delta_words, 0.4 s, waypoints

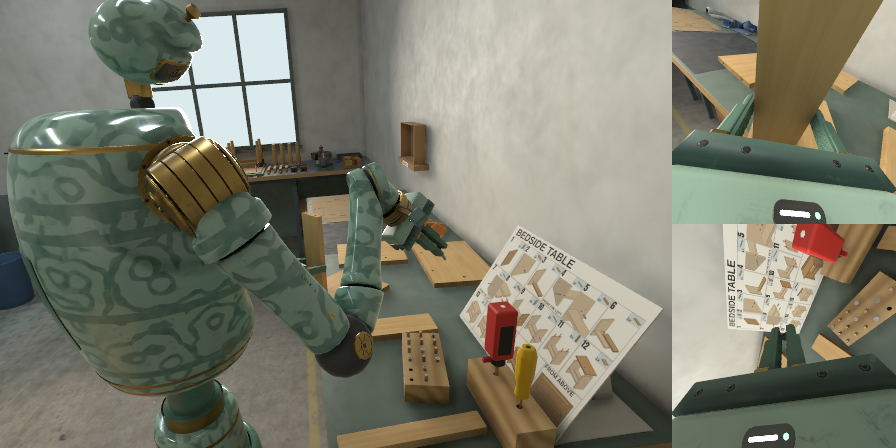R 193 313 723, 69 71 16, -55 66 -52, 8. L -104 509 1095, 71 23 66, 68 0 -73, 76. Base. Camera 1443, -2 32 95, 100 7 0

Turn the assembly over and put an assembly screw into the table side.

R right 2 down 1 away 2 tipaway 0 close 8 L near 1 tipnear 1 tipleft 1 open 15 B500500500
